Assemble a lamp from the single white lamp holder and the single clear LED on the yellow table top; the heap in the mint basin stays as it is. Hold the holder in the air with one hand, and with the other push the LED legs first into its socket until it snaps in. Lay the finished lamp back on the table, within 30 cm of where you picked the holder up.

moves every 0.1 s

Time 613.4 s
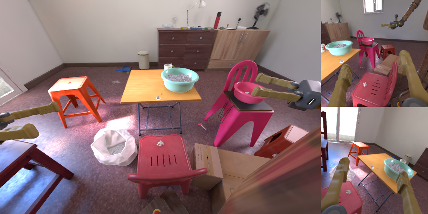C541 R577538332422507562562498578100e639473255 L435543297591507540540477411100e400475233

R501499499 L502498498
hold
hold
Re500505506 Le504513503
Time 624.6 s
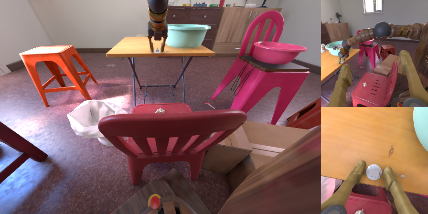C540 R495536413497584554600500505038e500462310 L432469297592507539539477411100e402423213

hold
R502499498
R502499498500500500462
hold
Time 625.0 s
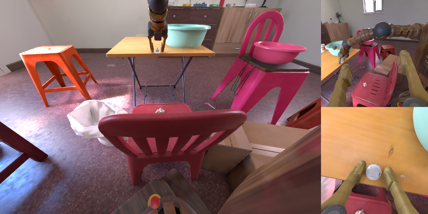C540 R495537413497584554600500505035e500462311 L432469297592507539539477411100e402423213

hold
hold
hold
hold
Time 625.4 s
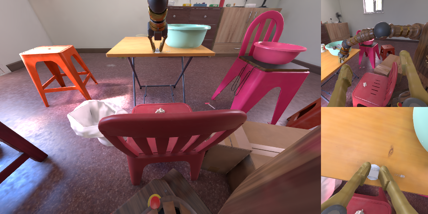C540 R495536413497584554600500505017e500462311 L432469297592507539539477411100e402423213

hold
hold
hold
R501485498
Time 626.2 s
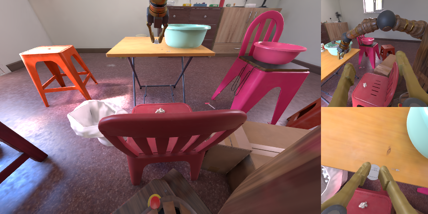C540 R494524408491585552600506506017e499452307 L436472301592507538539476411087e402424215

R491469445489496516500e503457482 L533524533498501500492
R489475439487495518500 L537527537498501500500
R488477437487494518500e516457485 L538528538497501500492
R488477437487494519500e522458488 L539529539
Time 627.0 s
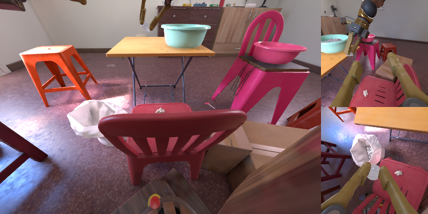C540 R486507365449583523586550509017e512416291 L462492328593508535536470411055e414442243

R489477438487495518500 L538528537498500500495
R490480445488495516500 L534524532498500500500
R492483455490496513500 L527519526
R495489472494497508500 L517511515
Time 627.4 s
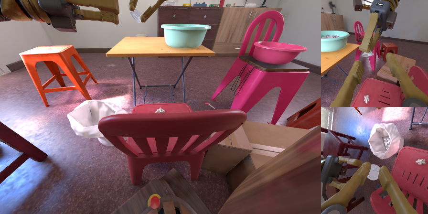C540 R482500347434574511575566506017e521407285 L473500339594509534535468412050e424454253

R498494486
hold
hold
hold
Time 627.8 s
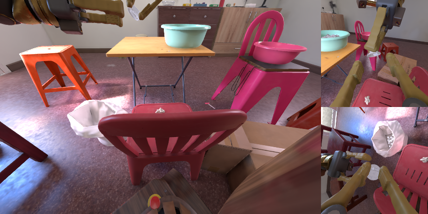C540 R482499346433573509574567506017e522405284 L474501341594509534535468412050e425457254

hold
hold
hold
R500499500 L500499497
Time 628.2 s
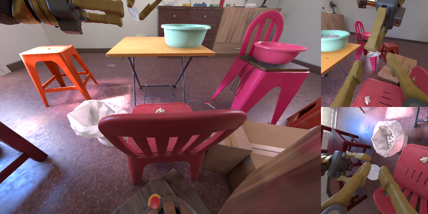C540 R482499346433573509574567506017e522405284 L474501341594509534535468412050e425456254

hold
hold
hold
L507498500
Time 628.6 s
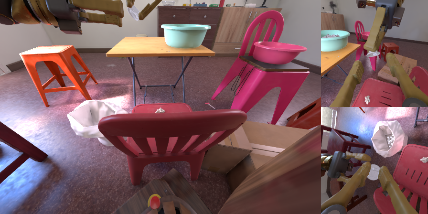C540 R482499346433573509574567506017e522405284 L474501340594509534535468412050e425456254

L512499503
L519499505
L522500506
L521500506
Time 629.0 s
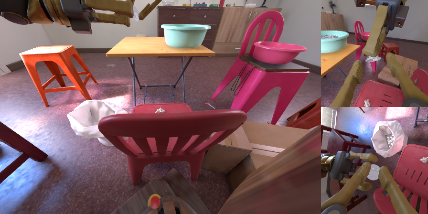C540 R482499346433573509574567506017e522405284 L480501343594509534535468412050e428457256

L518500504
hold
L505499499
hold
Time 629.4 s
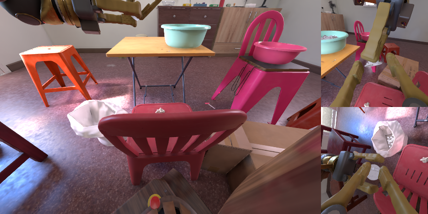C540 R482499346433573509574567506017e522405284 L483501344594509534535468412050e431458257

L501499498500500500460
L501499497500500500460
L501499497500500500460
L501499497501500500465
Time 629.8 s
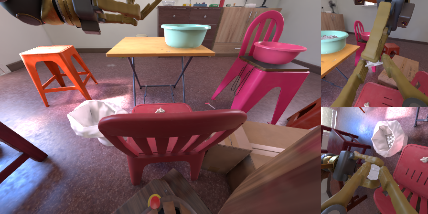C540 R482499346433573509574567506017e522405284 L483501344594509534535468412030e431459257

hold
hold
hold
hold
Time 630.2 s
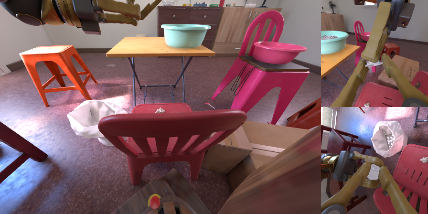C540 R482499346433573509574567506017e522405284 L483501344593509534535469412030e431459257

R500499499499500501513 L501499497500500500500
hold
hold
hold
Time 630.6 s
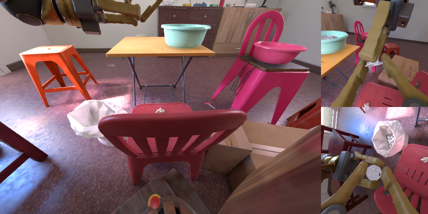C540 R481499346432573508573568505031e522405284 L483501344594509534535469412030e431459257

R504496501
R508491505
R514488513502502499500e496505508
R517489521506506497500
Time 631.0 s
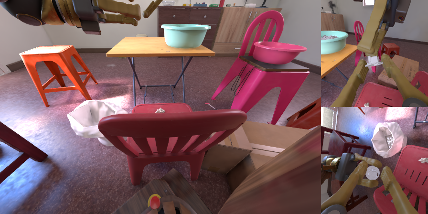C540 R484496349433573510574567505031e524405284 L483501344594509534535469412030e431459257

R518496526509510495500
R516503528512514494500
R514508529513516494500
R513511528514517494500
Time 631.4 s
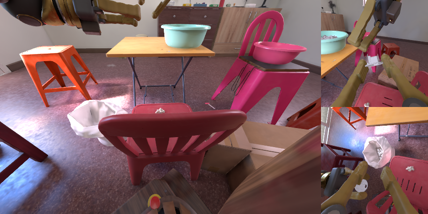C540 R490498359441575531579561501031e521405283 L483501344594509534535469412030e431459257

R513511528515517494500e487512509
R514511528515517493500e485514509
R514512528514517492500e482517511
R515512529512518491500e478520512
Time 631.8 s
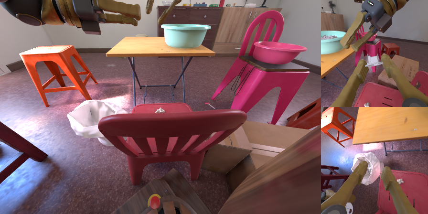C540 R494501368454572552583556496031e517408283 L483501344594509534535469412030e431459257

R515513530509518490500e477523515
R517514532506518489500e478525518
R517516532502518487496e488524525
R517516532499518486500e508518537
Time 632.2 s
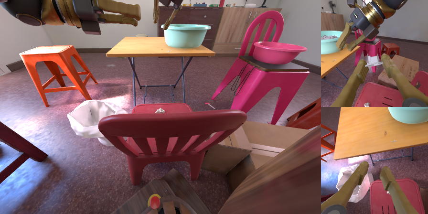C540 R500507381480573565588543479027e511414286 L483501344594509534535469412030e431459257

R517516531497518486500e529514549
R516514532497518487500e541516557
R517514531496518487497e539525558
R518513531495518487500e526536554
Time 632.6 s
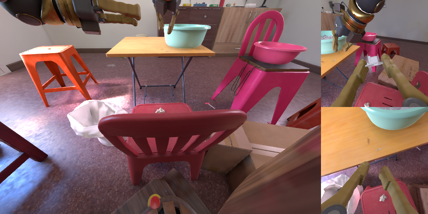C540 R505513393507577563587527458024e521417301 L483501344593509534535469412030e431459257

R519513530495517486500e512545548
R518514529494517486500e500553543
R517516529494517486496
R517519530495517487500
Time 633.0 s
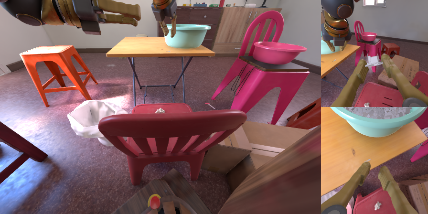C540 R511518404532579553579509439020e525430314 L483501344593509534535469412030e431459257

R515525527496514489500
R510532524497510492500
R505535518
R503532513
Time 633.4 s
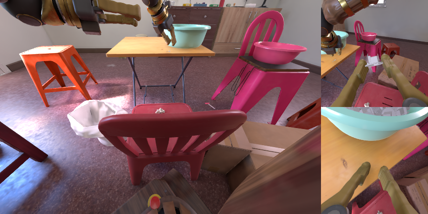C540 R514530413545577544571499430020e522454323 L483502344593509534535468412030e431459257

R502522507501500500500
R502511501
hold
hold
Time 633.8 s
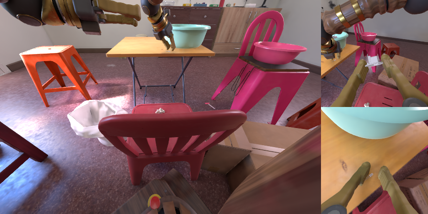C540 R514535415545577545571499430020e522464325 L483501344594509534535469412030e431459257

hold
hold
hold
R502497495
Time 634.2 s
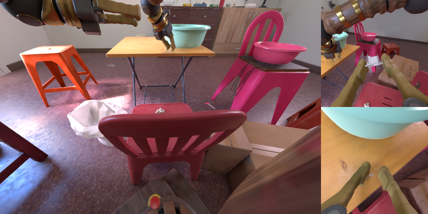C540 R514535416545577545571499430020e522463325 L483501344594509534535469412030e431459257

hold
hold
hold
R502499496501499500489
R502500497502498500500
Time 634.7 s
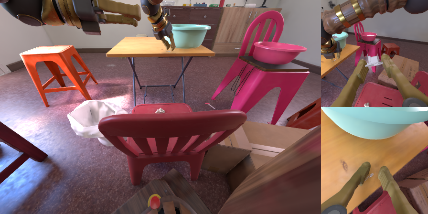C540 R514534416545577545571500430016e522464325 L483501344594509534535469412030e431459257

R502501497
R502502496
R502503495
R503504495
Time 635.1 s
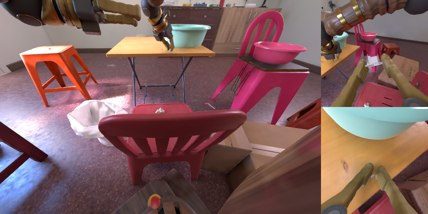C540 R514536416544576547572500431007e522464325 L483501344594509534535469412030e431459257

R503502495
R503501494500500500500
R503499491500502500500
R503499488499505501500
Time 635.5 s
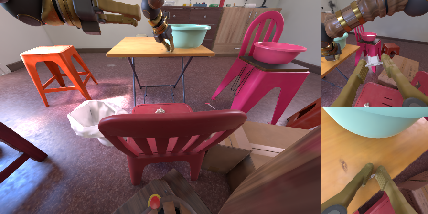C540 R514537416545577546572500430007e522465325 L483501344594509534535469412030e431459257

R502498487499506501500
R503498486499507501500
R503498486499506501500
R503498486499506501500
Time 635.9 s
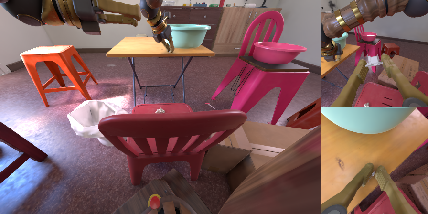C540 R514537413547578542566500425007e521466325 L483501344594509534535469412030e431459257

R503498489499504501500
R503498491
hold
hold
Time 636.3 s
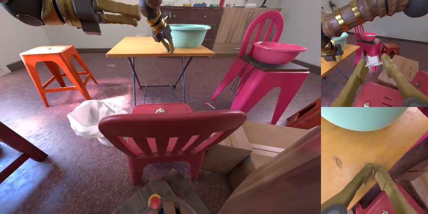C540 R514537412548579539563500423007e521466325 L483501344594509534535469412030e431459257

hold
hold
hold
hold
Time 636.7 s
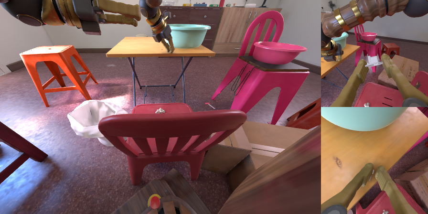C540 R514537412548579539563500423007e521466325 L483501344594509534535469412030e431459257

R504498494
hold
hold
hold
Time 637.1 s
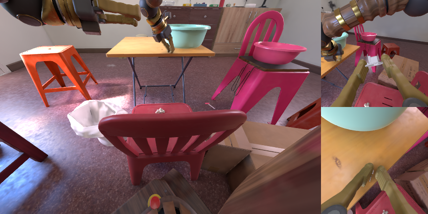C540 R514537412548579539563500423007e521465325 L483501344594509534535469412030e431459257

hold
R502498497501498500500
R501498499501495500500
R502498499500494500500
R505498497500496500500
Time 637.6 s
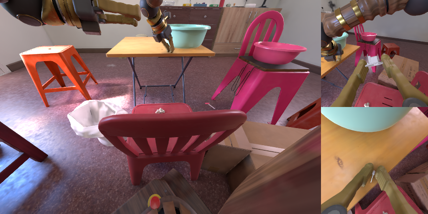C540 R514537413546579541567500425007e522464325 L483501344594509534535469412030e431459257

R506498494500501501500
R507499490499505502500
R507499488499507502500
R507498488498508502500
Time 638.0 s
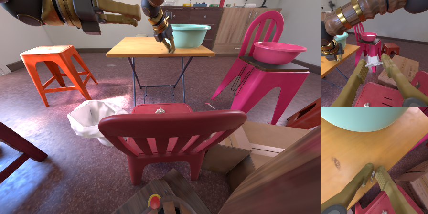C540 R516537412546580539564500423007e522463325 L483501344594509534535469412030e431459257

R505498490
hold
hold
R503498494
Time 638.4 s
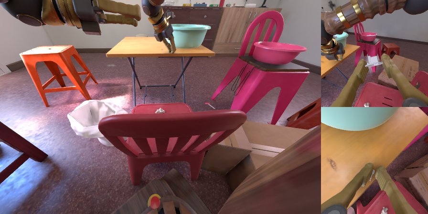C540 R516537411547581535560500420007e523464326 L483501344594509534535469412030e431459257

hold
hold
R504498493499503502500
R505499490498505504500
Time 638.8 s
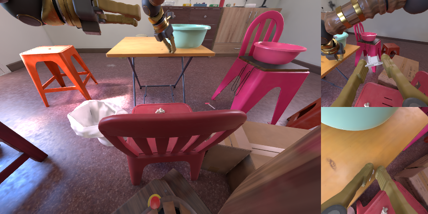C540 R516537410547581535559500420007e523464326 L483501344594509534535469412030e431459257

R506499488497507506500
R506499488496506506500
R506499490497504504500
hold
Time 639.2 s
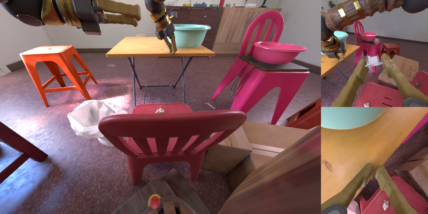C540 R517537408544585528553500415007e525463327 L483501344594509534535469412030e431459257

hold
hold
hold
R503498495
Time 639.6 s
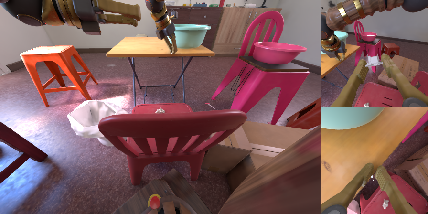C540 R518537408544586527553500415007e526462327 L483501344594509534535469412030e431459257

R503496495
R503493495
R502491495501501501500
R502492495502504506500
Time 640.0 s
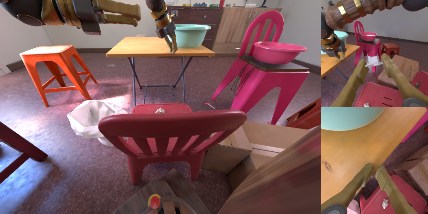C540 R518536408544586527553500415007e526461327 L483501344594509534535469412030e431459257

R503494496503507511500
R503496497503510516500
R502498497504511517515
R502500497504511518500
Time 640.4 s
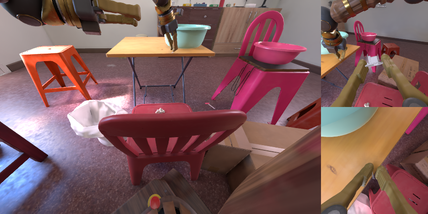C540 R518535408532591527543511410007e531455327 L483501344594509534535469412030e431459257

R502500497504511518500
R502499498504511518500
R501499498503511518500
R501499498504511518500e522505506
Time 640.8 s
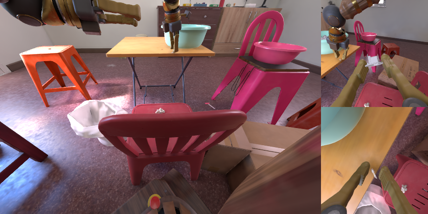C540 R518535408516595528526523406022e539450328 L483501344594509534535469412030e431459257

R502499498504511518500
R502499498503510516500
R501499499503508513500
hold
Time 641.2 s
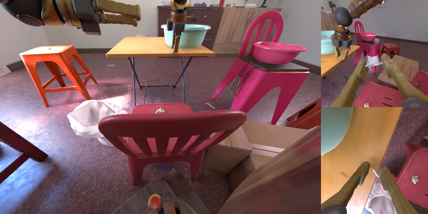C540 R518535409500595531509531405022e549447329 L483502344594509534535469412029e431459257

R501499498501502504500
hold
hold
hold
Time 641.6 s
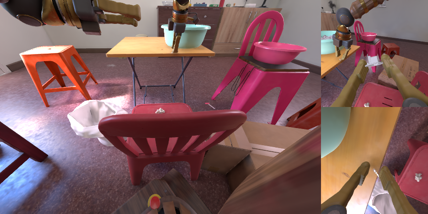C540 R518535409497595531506531405022e550447329 L483502344594509534535469412029e431459257

R500502497500500499500
R500506497
R500508497
R501508498
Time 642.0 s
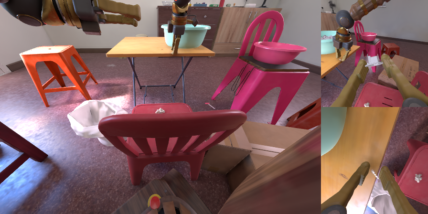C540 R518538408498595531506531405022e550448329 L483502344594509534535469412029e431459257

R501506498500500500500
R501505498
R501503498
hold
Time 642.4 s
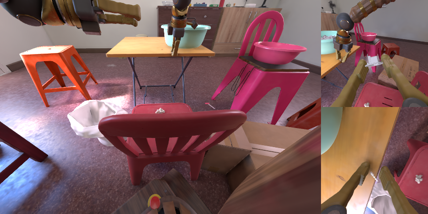C540 R518540409498595531506531405022e549449329 L483501344594509534535469412029e431459257

hold
R501499496
R501499495500500500495
hold
R500499495
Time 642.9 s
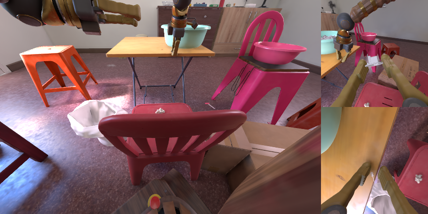C540 R518540408498595531506531405017e549449329 L483501344594509534535469412029e431459257

hold
R501499495
hold
hold
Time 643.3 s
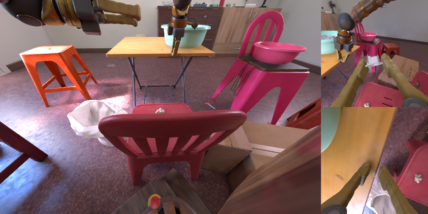C540 R518540407498595531506531405017e549448329 L483502344594509534535469412029e431459257

hold
R501499498500500500495
hold
hold
hold
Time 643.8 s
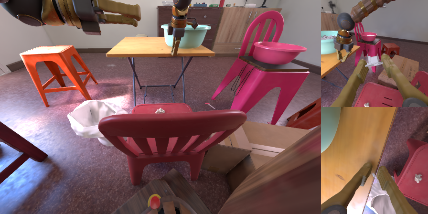C540 R518540407498595531506531405013e550448329 L483501344594509534535469412029e431459257

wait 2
R500499498
hold
R499497499
R498496499
R498496499
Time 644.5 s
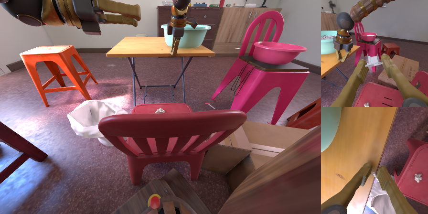C540 R517539408498595531506531405012e549449329 L483502344594509534535469412029e431459257

R498496499
hold
R498498498
hold
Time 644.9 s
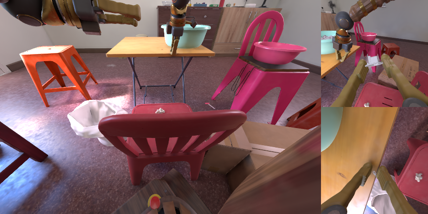C540 R516539408498595531506531405012e549449329 L483501344594509534535469412029e431459257

hold
hold
hold
R500499498499500499503
R499499498498500499500
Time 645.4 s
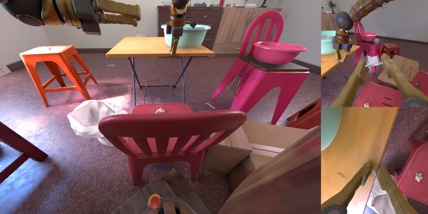C540 R516539408498595530506530405012e548449329 L483501344594509534535469412029e431459257

R498499498
R498499498498500500500
R497500497
R498501497
